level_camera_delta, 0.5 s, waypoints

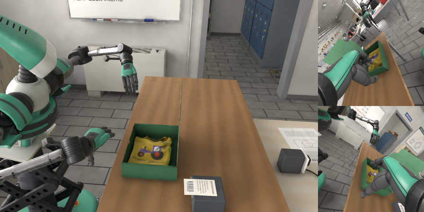R -217 598 743, 5 91 41, 22 -40 89, 96, tips 15 -11 123, 21 103 125, 4 105 126, -13 104 121, -28 103 103. L -148 583 1182, 17 97 -20, -8 21 97, 40, tips 15 -19 125, 21 -75 125, 4 -74 125, -13 -75 122, -27 -77 109. Base. Camera 1597, 0 49 87, 100 -1 0

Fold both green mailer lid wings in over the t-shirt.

R559449465502523523494t500507501i500497500m500495500r500493500l501493503 L550454517491477524504t500502500i500498500m500499500r500498500l500498500 B500500500
